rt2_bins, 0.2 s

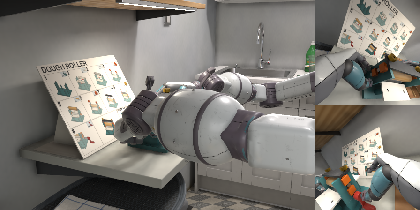R 746 127 951, 1 86 -50, 97 12 23, 49, tips 18 10 153, 21 104 155, 9 55 93. L 697 368 924, -6 -87 -50, -95 -10 29, 27, tips 21 -34 153, 33 -82 155, 9 -82 154. Base. Camera 231 1228 1249, 43 -87 -23, -90 -44 0

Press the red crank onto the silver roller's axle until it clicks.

0 128 129 128 128 128 128 155 129 128 128 128 128 128 128 128 128 128 127 128 128 128 128 192 128 129 129 128 128 128 128 128 128 128 128 128
